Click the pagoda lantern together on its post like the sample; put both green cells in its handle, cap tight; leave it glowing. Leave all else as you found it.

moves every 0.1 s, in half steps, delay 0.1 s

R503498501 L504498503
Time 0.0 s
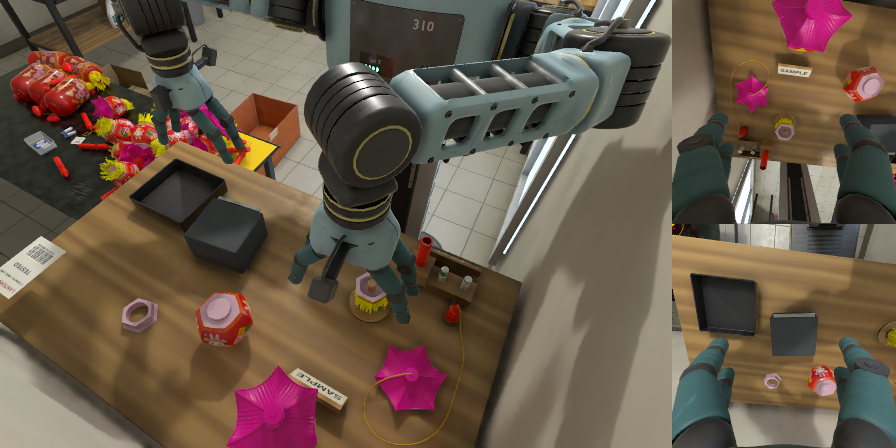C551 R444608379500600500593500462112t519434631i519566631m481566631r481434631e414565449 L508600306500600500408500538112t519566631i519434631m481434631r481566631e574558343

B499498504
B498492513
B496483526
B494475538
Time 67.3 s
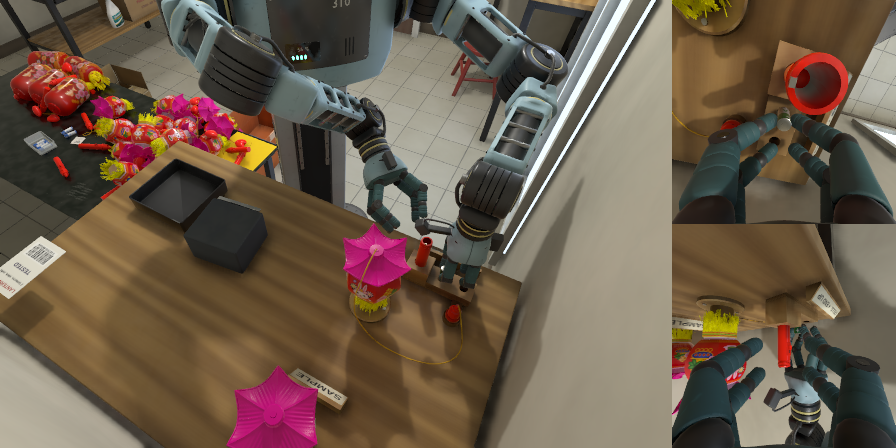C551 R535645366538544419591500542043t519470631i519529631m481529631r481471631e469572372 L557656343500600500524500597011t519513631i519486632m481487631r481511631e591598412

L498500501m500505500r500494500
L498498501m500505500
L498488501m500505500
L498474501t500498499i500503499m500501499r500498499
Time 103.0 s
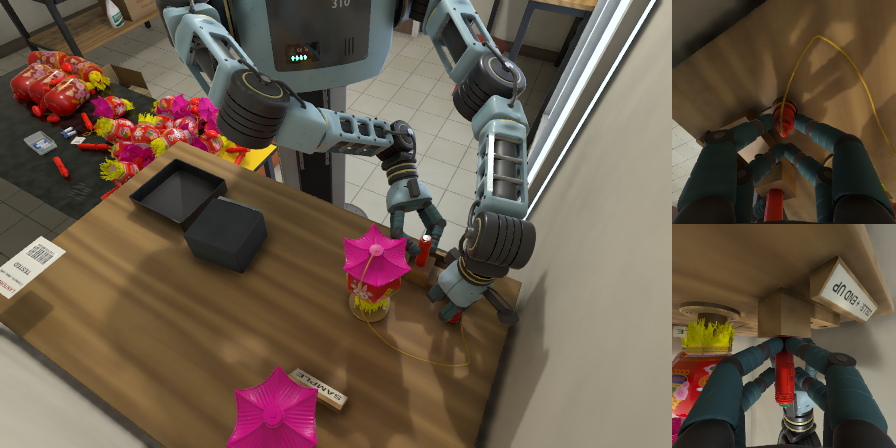C551 R542651352520545413597500523002t519492631i519509630m481515630r481486630e471588373 L553659329494599510416500446014t519514629i519484631m481496631r481505631e568596399

Lt500471482
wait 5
L499496503
L499494503
L499486503
L499480503
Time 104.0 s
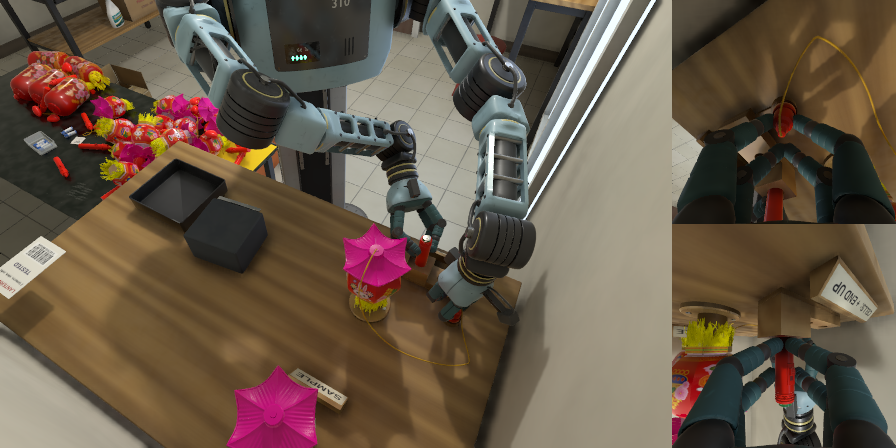C551 R542651352520545413597500523002t519492631i519509630m481515630r481486630e471588373 L553659329494599510416500446014t519514629i519484631m481496631r481505631e568596399

L499464503
L499444503
L499422503
L497406504t500471483i500546461
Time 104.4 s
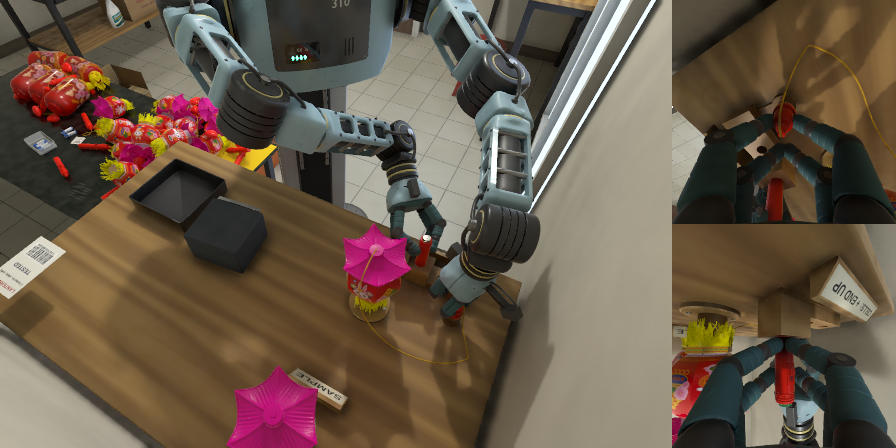C551 R542651352520545413597500523002t519492631i519509630m481515631r481486630e471588373 L553653329494599510416500446014t519514629i519484631m481496631r481505631e571593399

L493398516499500503500
L484400534497500506500
L474412560493500513500e578502537
L464432588488500520500e595530555
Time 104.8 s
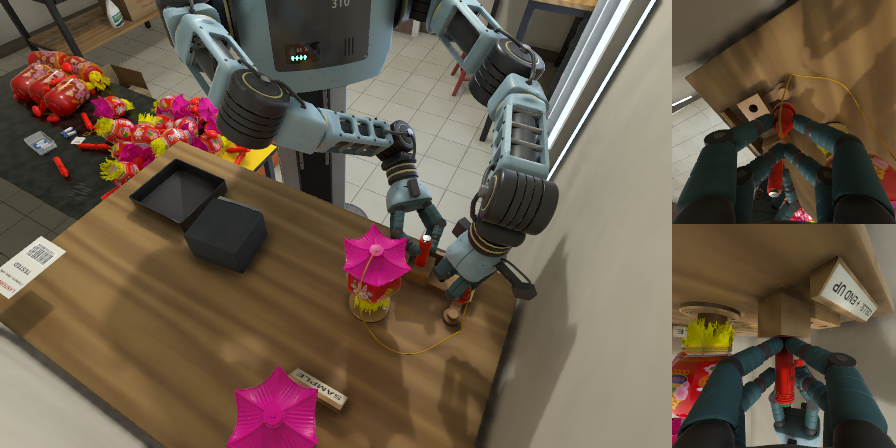C551 R542651352520545413597500523002t519492631i519509630m481515630r481486630e471588373 L551638331492599508416498446013t519514629i519484631m481496631r481505631e578589401

L456450609487500526500e602540572
L452464623485500527500e595548580
L452472620485500527500e579542577
L456480607489500525500e564534570
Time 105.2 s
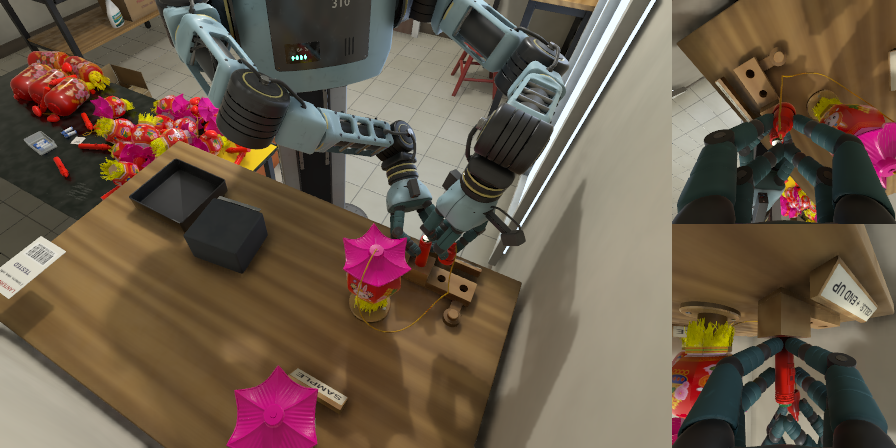C551 R542651352520545413597500523002t519492631i519509630m481515631r481486630e471588373 L544630347480598500417483446013t519514629i519484631m481496631r481505631e593596413

L467484580492500518500
L479492548
hold
L493500508
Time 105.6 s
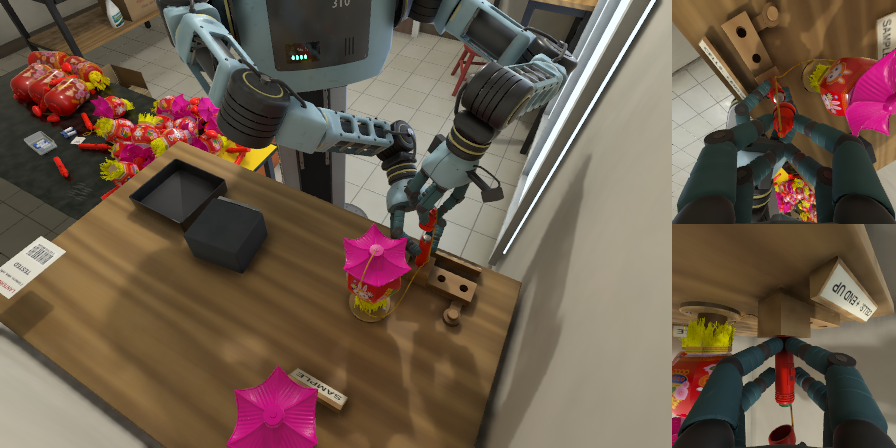C551 R542651352520545413597500523002t519492631i519509630m481515630r481486630e471588373 L540627358472596494419473448013t519514629i519484631m481496631r481505631e599598420

hold
hold
L497498502501500502500
hold
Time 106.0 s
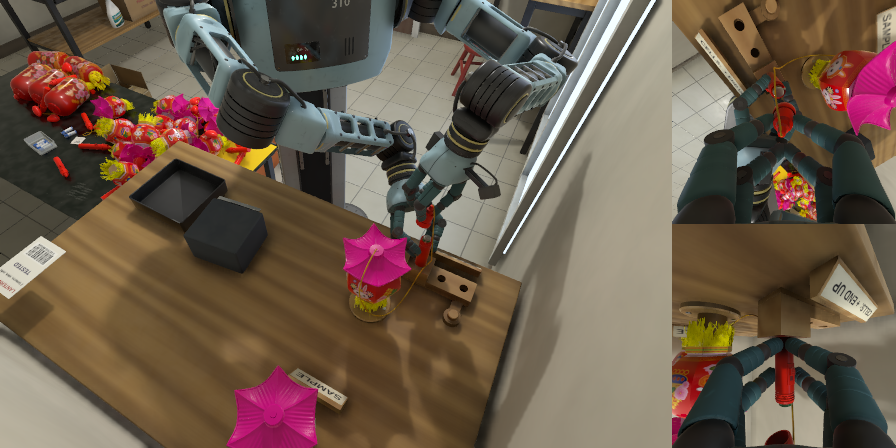C551 R542651352520545413597500523002t519492631i519509630m481515631r481486630e471588373 L539628359471596495419473447013t519514629i519484631m481496631r481505631e599599420

L498498501
Lt500472484i500546460
hold
hold
hold
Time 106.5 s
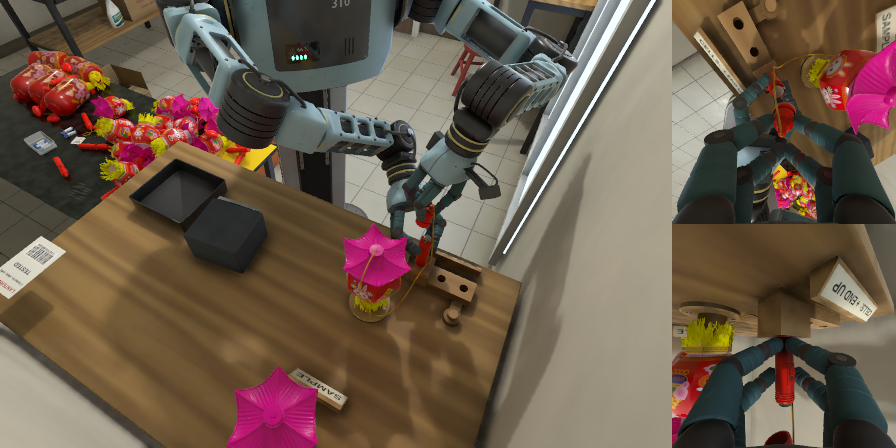C551 R542651352520545413597500523002t519492631i519509630m481515631r481486630e471588373 L539627359470595495420472447014t519514629i519485631m481496631r481505631e599599420

L509512491500500496500
L516524480501500493500
L518534479
Rt500533475i500457460m500455462r500543464 L512534484502500495500
L505528493
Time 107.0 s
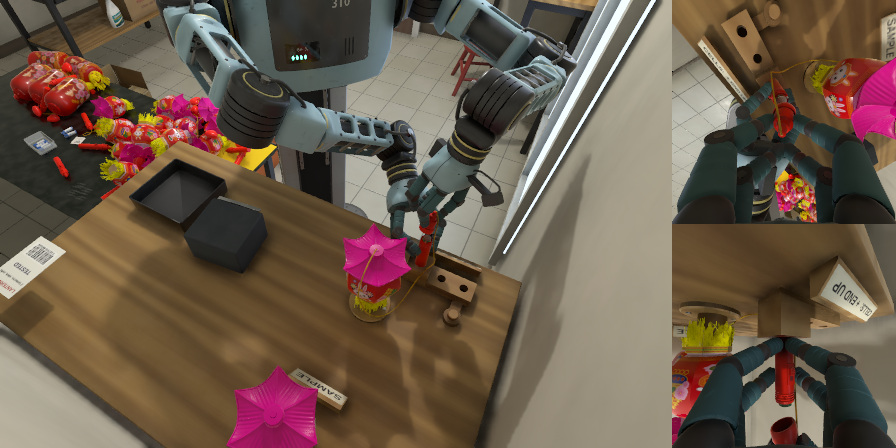C551 R542651352520545413597500523002t519492631i519509630m481515631r481486630e471588373 L541631356473596496419474447014t519514629i519485631m481496631r481505631e598599419

L501520497
L496512497
L494506497
L491502496
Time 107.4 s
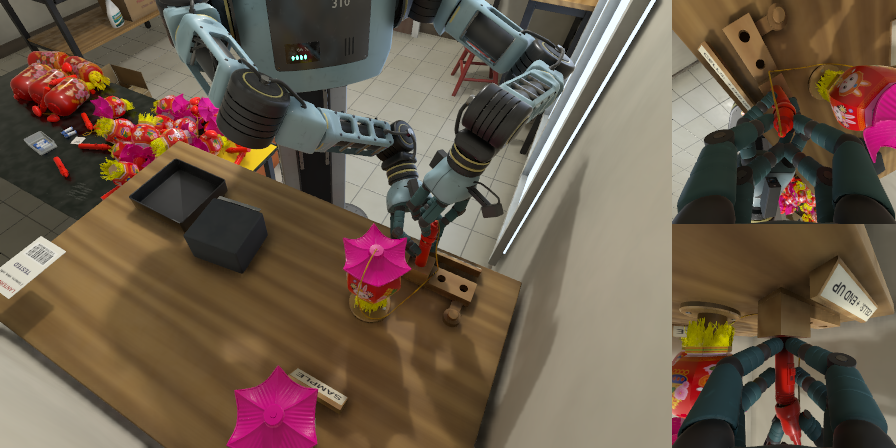C551 R542651352520545413597500523002t519492631i519509630m481515631r481486630e471588373 L542634355474596496419476447014t519514629i519485631m481496631r481505631e598600419

L490500494503500496500
L488500495508500489500
L488500495511502483500
L488500495514504476500
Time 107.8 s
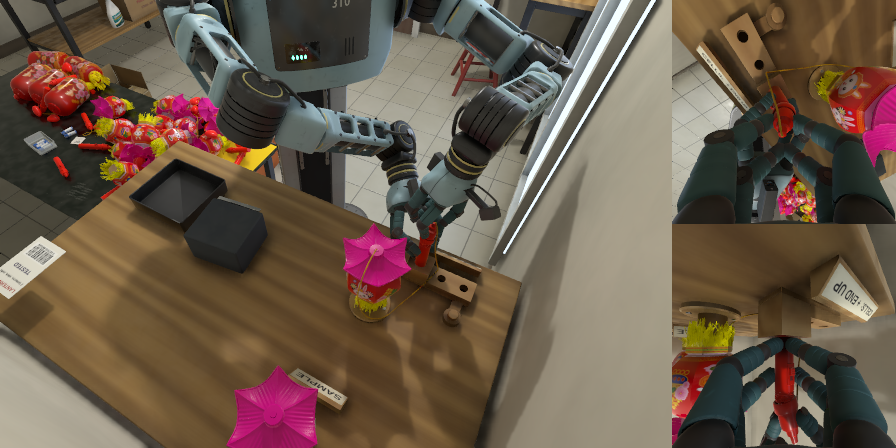C551 R542651352520545413597500523002t519492631i519509630m481515630r481486630e470588373 L541635355475597497418478447013t519514629i519484631m481496631r481505631e596600417

L488502495515510473500
L491504496513516474500e462474460
L493508499511526478500e470468466
L498510501507534484500e480470477
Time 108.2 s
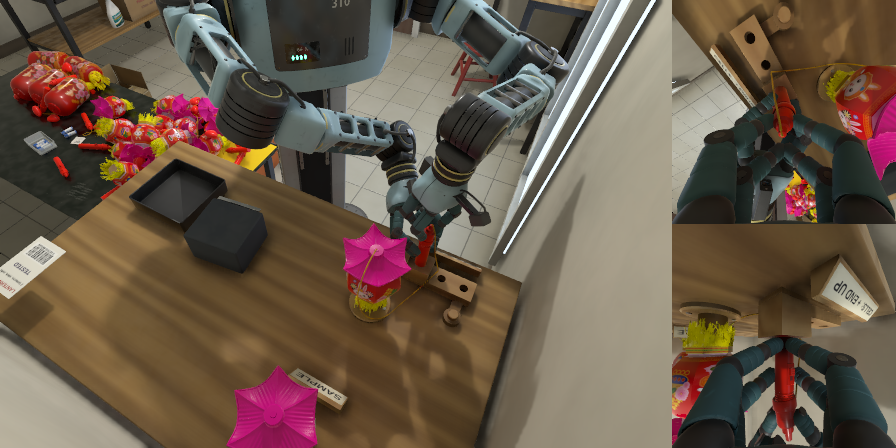C551 R542651352520545413597500523002t519492631i519509630m481515630r481486630e470588373 L540635354490599507414495450013t519514629i519484631m481496631r481505631e590596410

L502510503505540488500e489470483
L504510503502546492500i500546459e494474490
L505510504502550495500e499476494
L507508505501554497500
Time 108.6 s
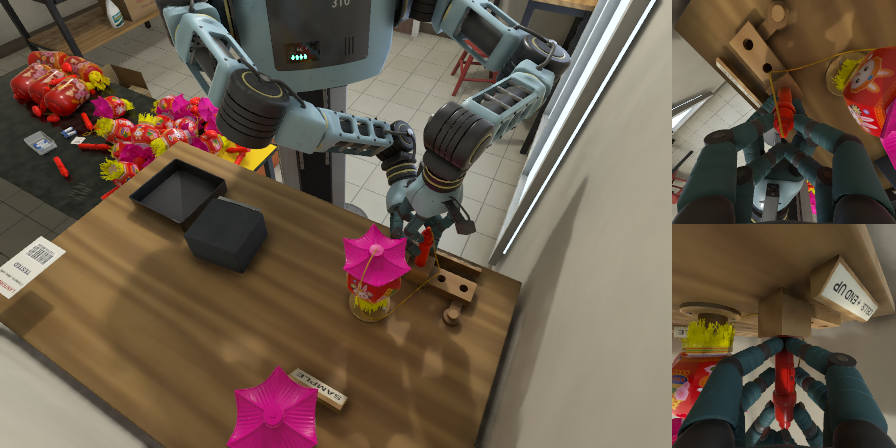C551 R542651352520545413597500523001t519492630i519509630m481515631r481486630e470588373 L541636354499599511405502469013t519515629i519485630m481496631r481505631e589591408

L509508504502558499500
L511508503502564499500
L511508503502572499500
L513508499502590499500
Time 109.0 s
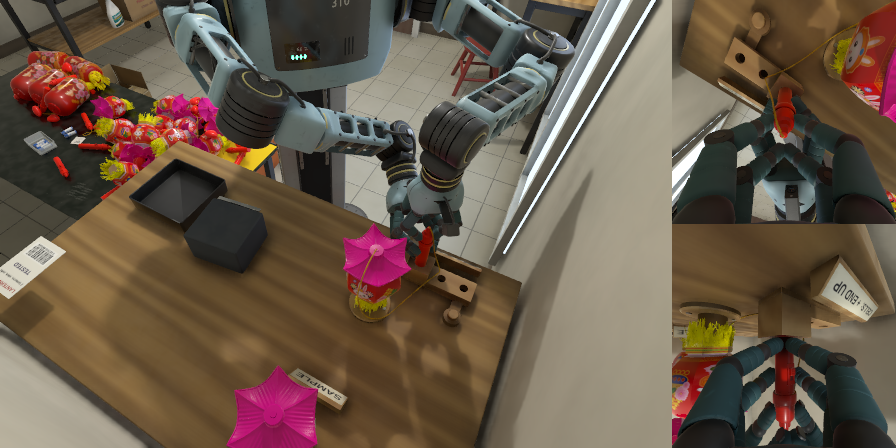C551 R542651352520545413597500523001t519492630i519509630m481515631r481486630e470588373 L542637355503599510400503499013t519515629i519485630m481496631r481505631e589589408

L515508498503608501500
L518508495503624501500
L516508491503634501500
L514508488502640499500
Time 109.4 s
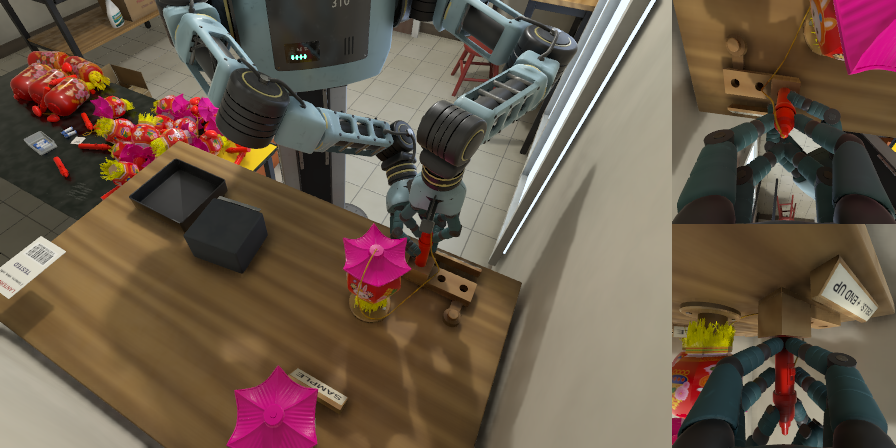C551 R542651352520545413597500523001t519492630i519509630m481515631r481486630e470588373 L544637354508599508411504545013t519515629i519486630m481496631r481505631e590588408

L513508486502642499500
L510506485502642499500
L506506483502638499500
L503504485502628499500
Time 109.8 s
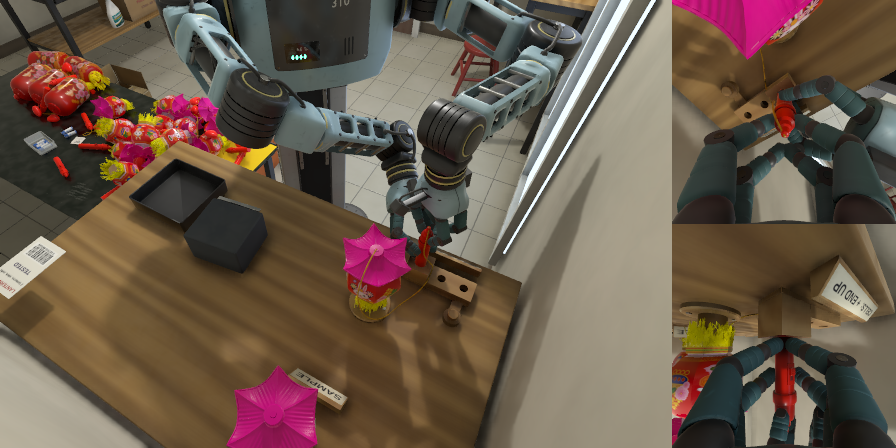C551 R542651352520545413597500523002t519492630i519509630m481515631r481486630e470588373 L547637352511599499473504596013t519515629i519486630m481496631r481505631e592586409

L499502487502610499500i501545461
L500502491500576500500
L500502496500544500500
hold
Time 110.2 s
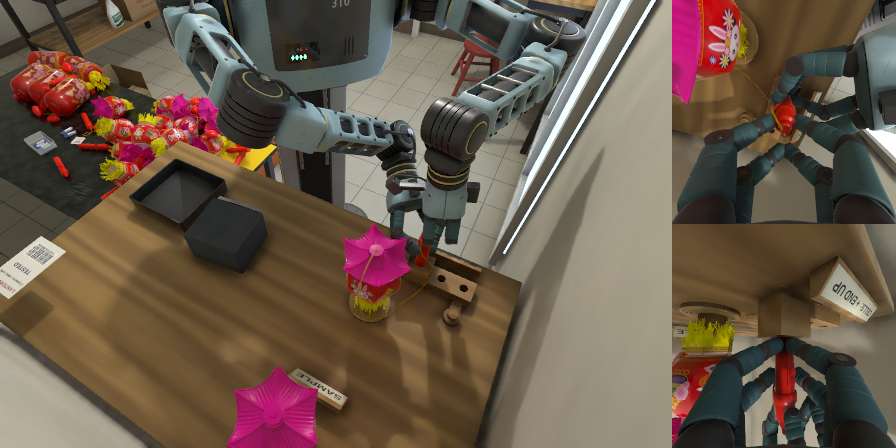C551 R542651352520545413597500523002t519492630i519509630m481515631r481486630e471588373 L547637349509599494527504596013t519515629i519486630m481496631r481505631e593585410

Lt500469481i500544464
hold
hold
L500500500508500507500m500543456r500457457
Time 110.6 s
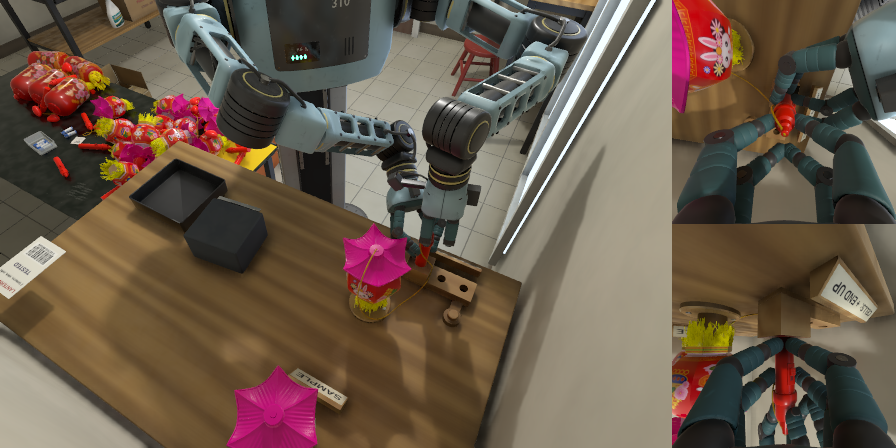C551 R542651352520545413597500523002t519492630i519509630m481515631r481486630e471588373 L547637349508599493532504594013t519515629i519486630m481496631r481505631e593585410

L502500499515498515500t499477488i500535477m500533472r500466472
L501500502512486514500t499494498i500512494m500506493r500493493
L501498506507468505500t500506502i500493501m500483500r500516500
L500498512502432495500t500508502i500491502m500481501r500518501
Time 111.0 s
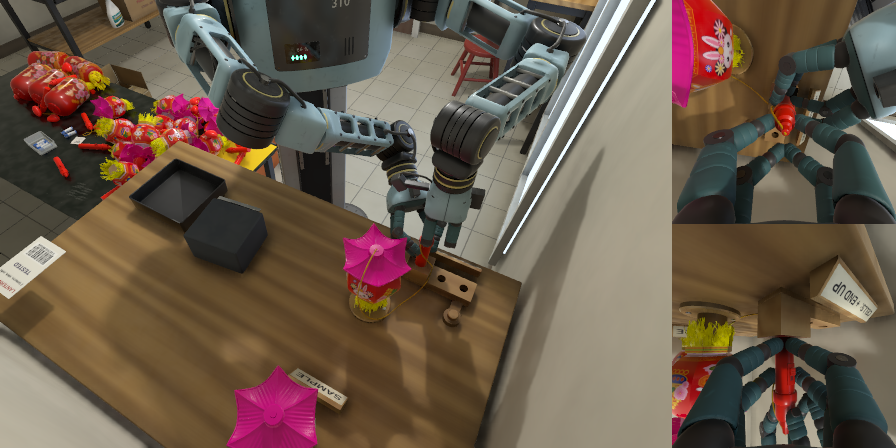C551 R542651352520545413597500523002t519492630i519509630m481515631r481486630e471588373 L547637349503600498529501596016t518517630i519485630m481494630r481506629e593586410

L498496517502398487500t500508502i500490502
L493498520503370485500t500504500i500494501
L491496521504354486500i500498500
L488498520504346491500
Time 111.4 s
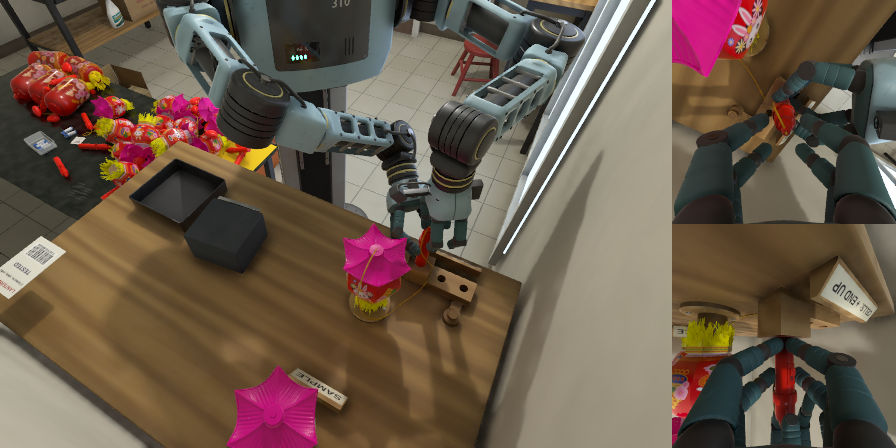C551 R542651352520545413597500523002t519492630i519509630m481515631r481486630e471588373 L547637351508600503477499597032t519524631i519476631m481477631r481522631e591586409

L486498519502344495500t500499500
L482500517501342497500
L480500513501342497500
L477500508502342499500
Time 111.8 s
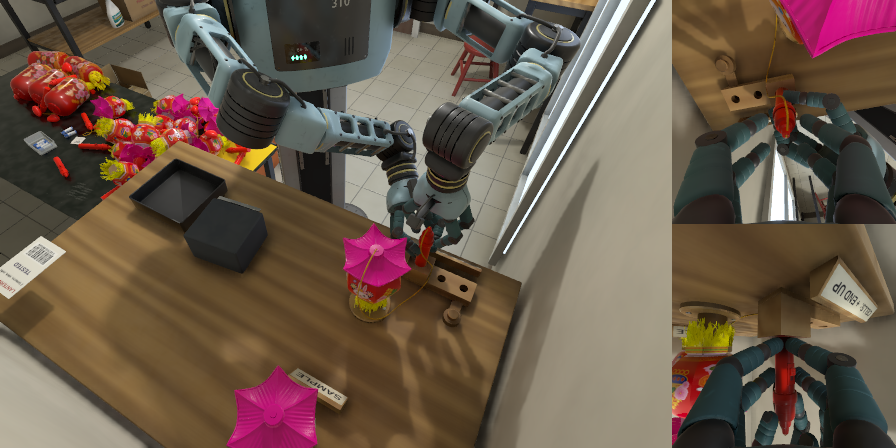C551 R542651352520545413597500523002t519492630i519509630m481515631r481486630e471588373 L545636354506599510418499557031t519524631i519476631m481477631r481523631e590587408

L477500504502346499500
L479498500500360500500
L483498498500380500500
L487498498500418500500
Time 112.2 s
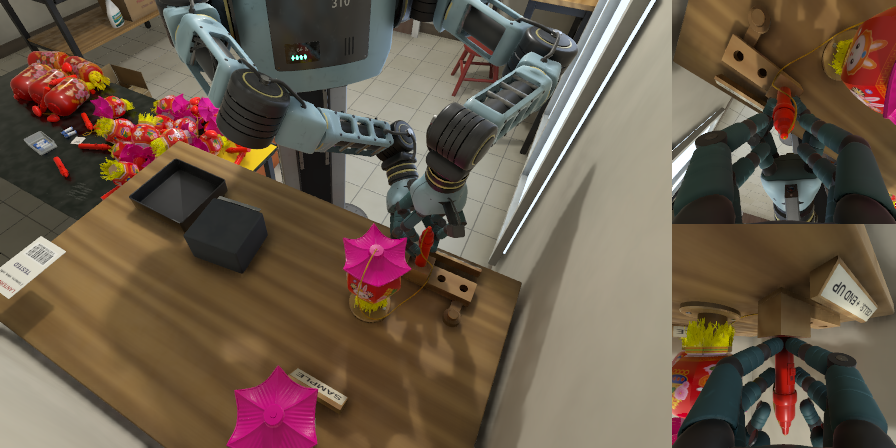C551 R542651352520545413597500523002t519492630i519509630m481515631r481486630e471588373 L541636355496599511404500471031t519523631i519476631m481477631r481523631e590589409

hold
hold
hold
L498500501500498500500
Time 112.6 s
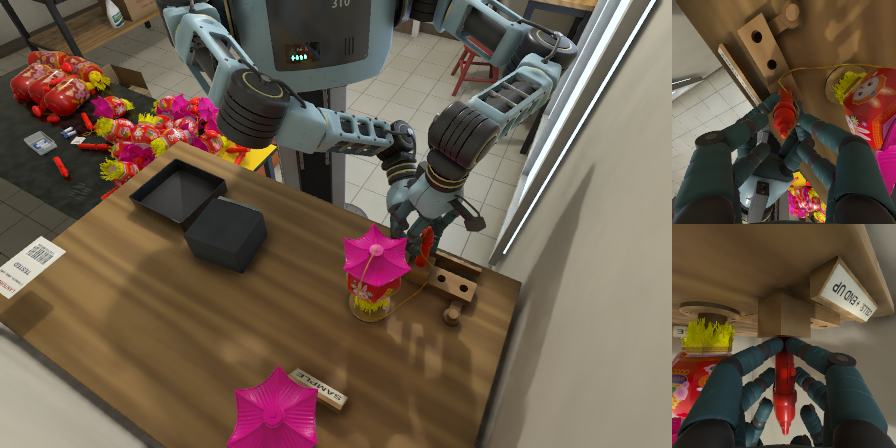C551 R542651352520545413597500523002t519492630i519509630m481515631r481486630e471588373 L540636354493599510416500446031t519523631i519476631m481477631r481523631e590590409

hold
hold
Lt500495500i500505500m500505500r500495500
L498502501
Lt500495500i500505500m500505500r500495500
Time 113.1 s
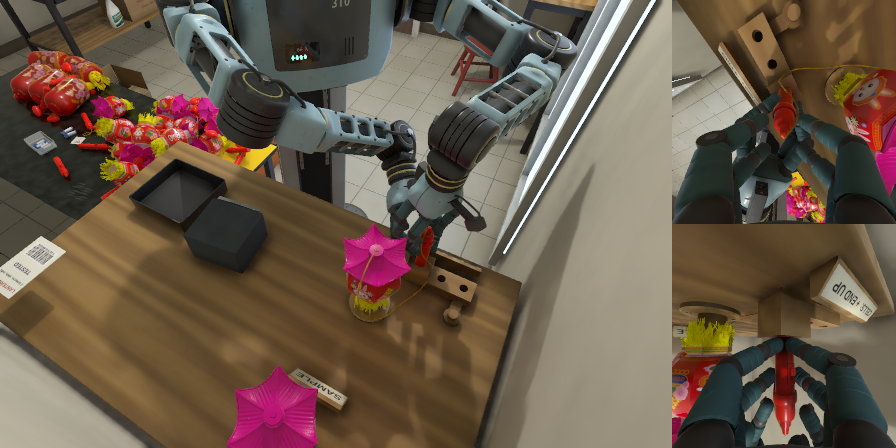C551 R542651352520545413597500523002t519492630i519509630m481515631r481486630e471588373 L540636354493599510416500446027t519521631i519478631m481478631r481521631e590590409

Lt500495500i500505500m500506500r500495500
Lt500495500i500505500m500505500r500495500
L501500502500502500500t500495500i500501500m500505500r500495500
L502502503500518500500t500500499m500505500r500495500
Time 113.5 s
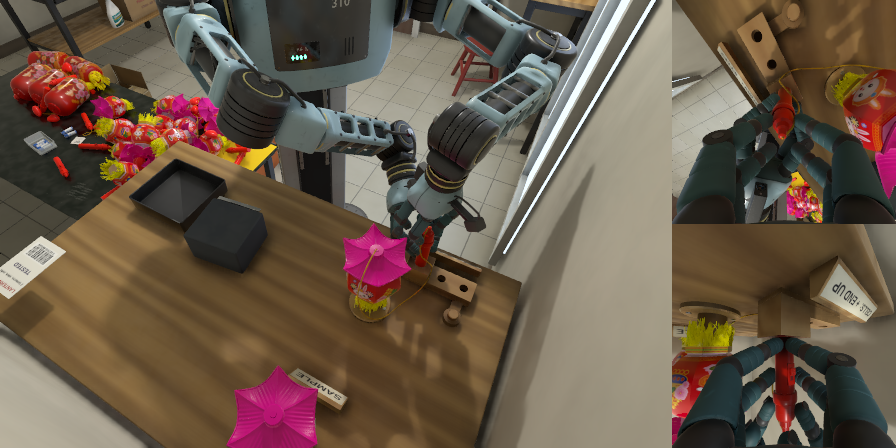C551 R542651352520545413597500523002t519492630i519509630m481515631r481486630e471588373 L540637354493599510416500446020t519517632i519481632m481485631r481515631e590590409

L505502504500542500500t500500499m500505500r500495500
L510502506500578500500m500505500r500495500
L515500506500610500500m500505500r500495500
L517500502500632500500m500506500r500495500
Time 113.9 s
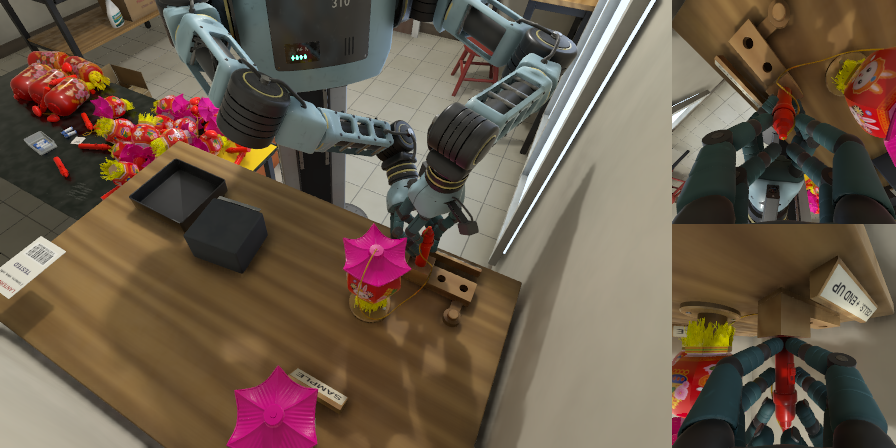C551 R542651352520545413597500523002t519492630i519509630m481515631r481486630e471588373 L542637355497599511403500476021t519518631i519481631m481491631r481509631e590589409

L520500498500642500500m500506500r500495500
L519500494500646500500m500506500r500495500
L518500492500646500500m500507500r500494500
L517500489500648500500t500499500m500506499r500493499
